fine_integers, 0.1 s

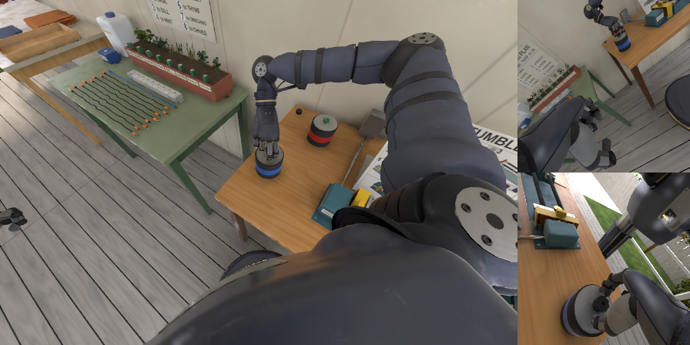R 427 -220 960, 0 1 -100, -93 37 1, 41, tips 15 19 125, 23 75 125, 7 75 125, -10 41 66, -22 39 60. L 390 401 1040, 0 0 -100, -50 86 0, 21, tips 17 -22 106, 17 -73 107, 6 -43 74, -10 -40 66, -22 -39 59. Base. Camera 112 -29 1406, 47 -22 -85, -43 -90 0
42687,-22027,95999,-17642,25928,162,4126,1520,1866,12459,2334,7486,12512,680,7498,12545,-1001,4062,6575,-2171,3923,5970,38966,40126,103985,-8187,30322,22,2147,1686,-2151,10613,1696,-7268,10725,647,-4328,7437,-978,-4016,6593,-2152,-3874,5911,0,0,0

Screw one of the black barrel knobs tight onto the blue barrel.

42725,-22135,95996,-19541,24582,-20,4095,1554,1854,12460,2333,7497,12512,679,7503,12542,-1002,4061,6583,-2149,3926,5979,38962,40132,104043,-8188,30321,2,2157,1635,-2093,10637,1720,-7342,10756,649,-4329,7447,-981,-4020,6581,-2131,-3875,5913,6,2,1
